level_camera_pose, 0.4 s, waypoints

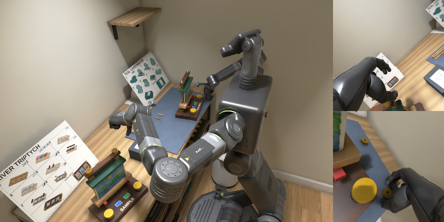R 236 994 1489, 0 100 0, -4 0 100, 40, tips 15 19 124, 24 74 125, 7 74 125, -10 40 66, -21 39 60. L -247 683 806, -21 96 16, 75 26 -60, 55, tips 15 -12 124, 24 -82 125, 7 -82 125, -10 -40 66, -22 -39 60. Base. Camera 1860, -4 59 80, 100 7 0
R559749622500600500496500600040t500500500i500500500m500500500r500500500l500500500 L438671452479596516575526440055t500500500i500500500m500500500r500500500l500500500 B500500500

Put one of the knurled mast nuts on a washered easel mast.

Ri500499500m500501500 L438671451480597516576525440055m500499500r500500499
